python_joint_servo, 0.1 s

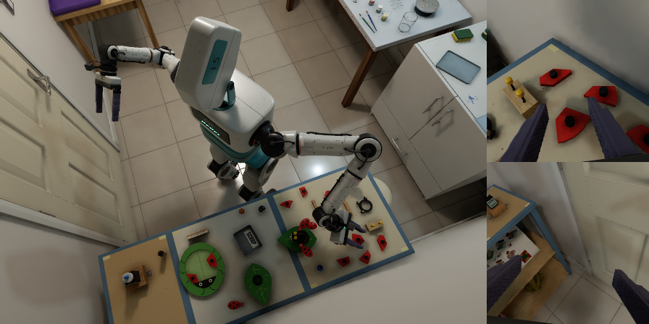R joints -28 54 68 125 -83 89 11, 368 -429 234, 68 34 -65, 12 -93 -36, 128. L joints 67 129 -111 124 33 -78 -47, 22 706 48, -32 69 -65, 91 42 0, 56. Torso joints 383. Base. Camera 458 495 1339, -26 -28 -92, -67 74 -3
right.servo_j([-0.480, 0.934, 1.194, 2.187, -1.444, 1.552, 0.188])
right.gripper.move(0.128)
left.servo_j([1.169, 2.259, -1.935, 2.172, 0.574, -1.359, -0.820])
left.gripper.move(0.056)
torso.move(0.383)
base.move(0.000, 0.000, 0.000)

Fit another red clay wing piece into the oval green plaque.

right.servo_j([-0.482, 0.929, 1.192, 2.189, -1.447, 1.550, 0.185])
left.servo_j([1.190, 2.224, -2.002, 2.140, 0.537, -1.336, -0.779])
torso.move(0.384)
